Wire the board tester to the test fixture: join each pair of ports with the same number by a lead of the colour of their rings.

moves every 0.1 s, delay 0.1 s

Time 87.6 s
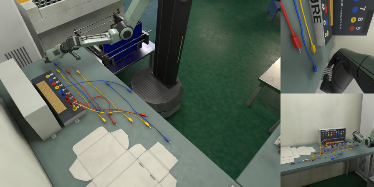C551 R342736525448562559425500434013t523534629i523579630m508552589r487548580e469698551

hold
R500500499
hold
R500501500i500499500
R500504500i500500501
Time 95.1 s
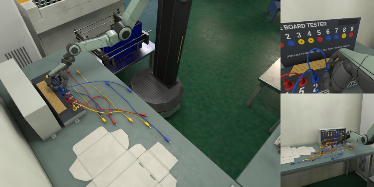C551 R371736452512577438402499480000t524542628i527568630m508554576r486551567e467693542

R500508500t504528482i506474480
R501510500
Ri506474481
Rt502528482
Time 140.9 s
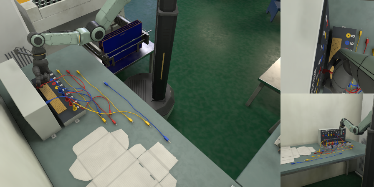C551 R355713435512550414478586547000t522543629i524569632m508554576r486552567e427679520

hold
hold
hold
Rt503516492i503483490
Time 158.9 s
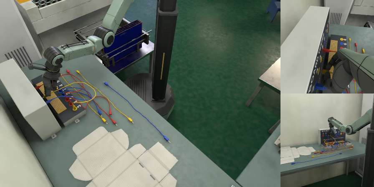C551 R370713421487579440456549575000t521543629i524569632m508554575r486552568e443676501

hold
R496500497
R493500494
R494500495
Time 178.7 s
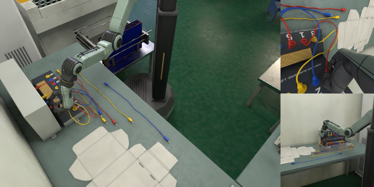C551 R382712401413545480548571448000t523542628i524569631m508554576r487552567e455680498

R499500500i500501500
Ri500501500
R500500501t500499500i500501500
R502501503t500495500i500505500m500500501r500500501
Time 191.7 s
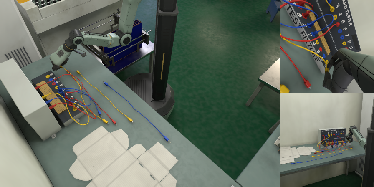C551 R363729495466590527432497427000t520542628i525568631m508554576r487552567e465710549

R512480470481501480500
R512483470481502480500
R509488470481502480500
R505494471481502481500
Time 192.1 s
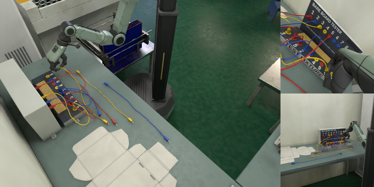C551 R370720481494600501430497429000t520542629i525568632m508554576r487552567e455706545

R498501474481502481500
R492506477481502481500
R487511481482502481500
R483516484483503483500
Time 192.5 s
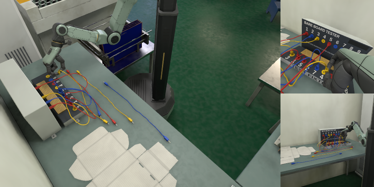C551 R371720468521594474428497431000t520542629i525569632m508554576r487552567e447703544

R484519488486503487500
R487520491489502490500t508528481i506473479
R491519493493501494500
R494517496497501497500
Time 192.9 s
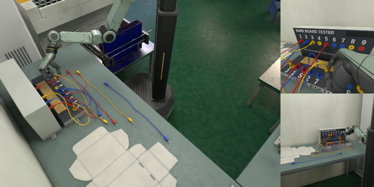C551 R366726461540580455426499433000t520542629i525569632m508554576r487552567e440699544

R497513498499501499500
R498508499i506474480
Rt508524485i505477483m500501499r500500499
R500501500t507520488i504480487m500501497r499501498
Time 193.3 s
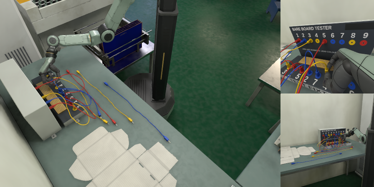C551 R364732460542578453425499433000t520542629i525569632m508554576r487552567e439698544

Rt507516491i503484490
Rt506514493i503487492m500500499
Rm500500501r500500501
R500502501
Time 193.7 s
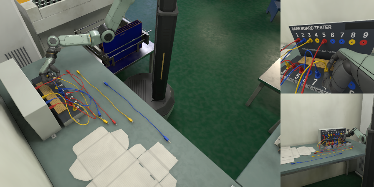C551 R364732460541578453425499434001t524542629i526568631m508555573r486553566e439699544

R499504501499500500500
R499505501t503514493i500487492m500499502r500499501
R500505500
R500505500
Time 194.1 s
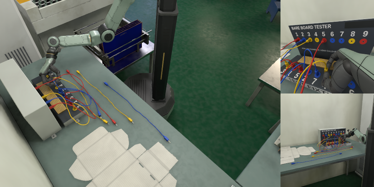C551 R364734460541577452425499433000t524542629i528568631m508554574r486552567e439699544

R500504500
R500505500
R501507500
R501506500
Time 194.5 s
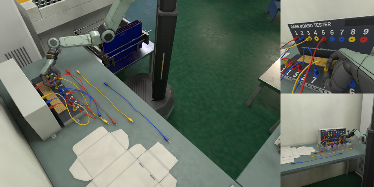C551 R364736460541577452425499434000t524542629i528568631m508554576r486552567e439699544

Rt503516492i499485491
Rt504519490i500482489
Rt504522488i501480487
Rt505526484i504477484
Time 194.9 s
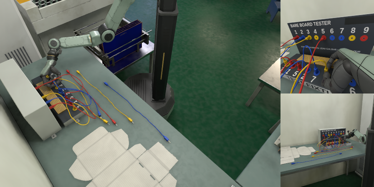C551 R364737460541577452425498434000t524542629i526568631m508554576r486552567e439699544

R501505501t505529481i506474482
R501508500t504529480i506474481
R502508500
R502505500
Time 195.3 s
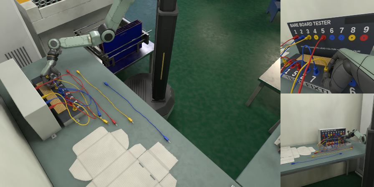C551 R364738460541577452425498434000t526542629i524568631m508554576r486552567e439699544

Rt503529481
hold
Rt502526483i505476483
R501503500t501513494i502488494
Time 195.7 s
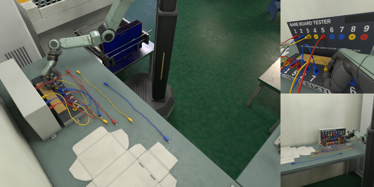C551 R364738460541577452425498434000t526542629i525568631m508554576r486552567e439699544

R501501500t500499500i500499500
Ri500501500
Rt500499500
R501500500t500499500i500501500
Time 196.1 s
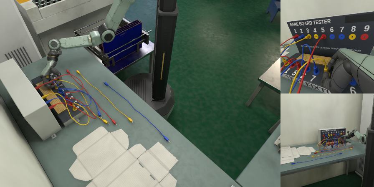C551 R364738460541577452425498434002t526540629i524569631m508554576r486552567e439699544

Rt500498500i500502500
R501496499t500495499i499506499m500499502r500499502
R501491499t498496499i499506499m500499507r500498506
R501488499t497499500i499503500m500498509r501497508
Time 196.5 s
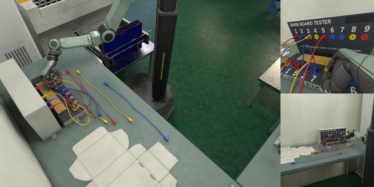C551 R364737460541577452425499434008t526537628i524574630m508553577r486551569e439699544

R501488499m500499508r501498508
R501492499m500500506r500499506
Rt499501500m500501504
R500499500r500500502
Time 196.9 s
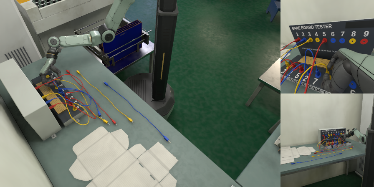C551 R365733459541577452425499434008t523537629i523576631m508552587r486548578e440699544

Rm500500502
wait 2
Rt500501500i501497500
Rt500504500i501495500
Ri501495500
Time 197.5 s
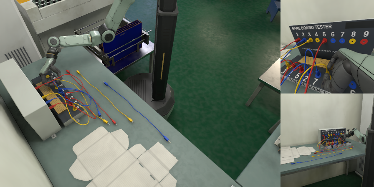C551 R365733459541577452425499434006t522538629i524574631m508552590r487548579e440699544

Ri500495500
Rt500502500i500495500
Rt500503500i501495500
Rt500500499i500498499
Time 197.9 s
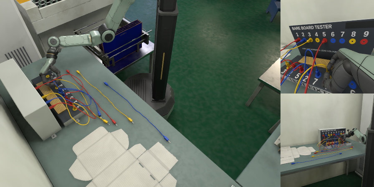C551 R365733459541577452425499434000t522541629i524568631m508552590r487548579e440699544

Rt501512493i502488492m500500498r500500498
Rt503523486i505479484m500499496r500500496
Rt504529481i506473479
R500501500m500500496r500500496
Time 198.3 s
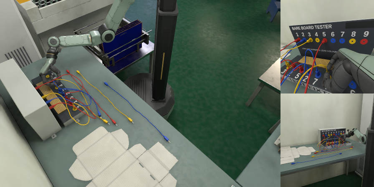C551 R365733459541577452425499434000t522541629i524568631m508551587r487548576e440699544

R500504500t505530480i507472478m500500496r500500497
R500508500m500500496r500500497
R500513499m500500496r500501497
R501517499
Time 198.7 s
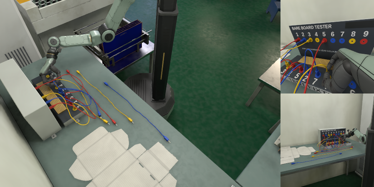C551 R364734459541577452425498434000t523541629i525568631m508551582r487548573e439699544

R502520500i506472479m500500496r500501497
R502519500
Rt500530481m500501498r500501498
hold
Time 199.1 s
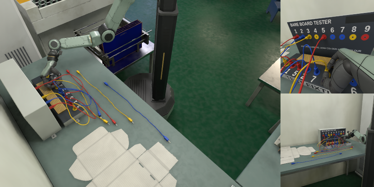C551 R364739459541577452425498434000t526542629i525568631m508552578r487550569e439699544

Rm500502499r500502499
hold
R502503500
R502494500
R502489499
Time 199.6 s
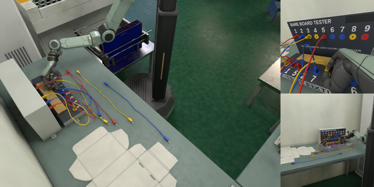C551 R364738459541577452425498434000t526542629i525568631m508554576r487552568e440699544

R501494499i507470476m500500499r500500499
R500501500
R500508500
R500513500
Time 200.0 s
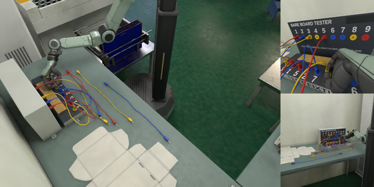C551 R365738459541577452425499434000t522543629i524569633m508554576r487552567e440699544

R500513500
hold
hold
R501508500i507471477
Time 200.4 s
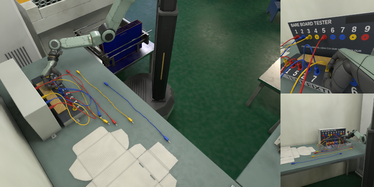C551 R365738459541577451425498434000t523542628i525569632m508554575r487552567e439699544

R501505500
R501502499
R501500500
R501499500
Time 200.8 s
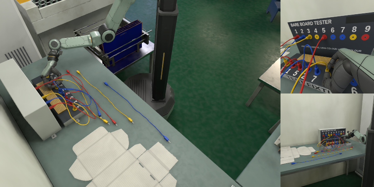C551 R365738459541577452425498434000t523542629i524569632m508554575r487552567e440699544

R500498500
hold
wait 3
R500497500
R500496500
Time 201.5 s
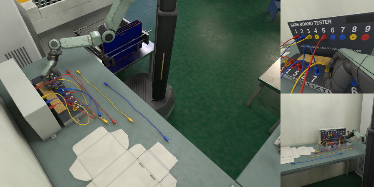C551 R365738459541577452425499434000t522543629i524569632m508554575r487552567e440699544

hold
hold
R500497500t502516492i503483490
R500498500t501500500i500499500
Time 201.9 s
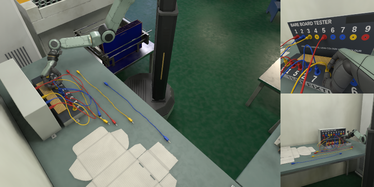C551 R365738459541577452425499434000t522543629i524569633m508554575r487552567e440699544

Rt500499500i499501500
R500500500i498502500
Rt500500499i499501499
Rt501499499i499501499
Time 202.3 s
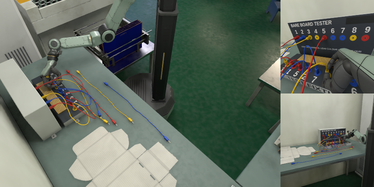C551 R365737459541577452425498434002t522540629i525570633m508554575r487552567e440699544

R500498502t501495499i499505499m500500501r500500501
R498493503t501492500i499509498m500499506r500498506
R496487505501500500500t500493500m500498509r500497508
R495482507502500501500t500498500m500498509r500497508
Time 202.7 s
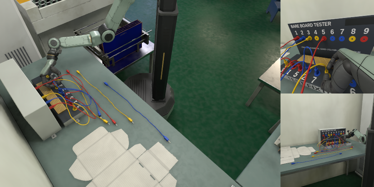C551 R364735460541577452425499434012t523534629i523577631m508553579r487550571e439699544

R495474510504500504500i500501500m499500507r500499506
R496466512507500506500m499501505r500500504
R498458513510500509500i500499500m500501503
R500453513514500511500
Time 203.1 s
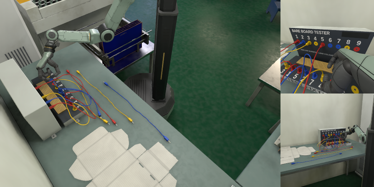C551 R362723465535584458425499434013t523534628i523579631m508552589r487548579e439698545

R503450514517500514500r500500501
R505450516519500516500
R508458523520500516500
R510468529520500515500
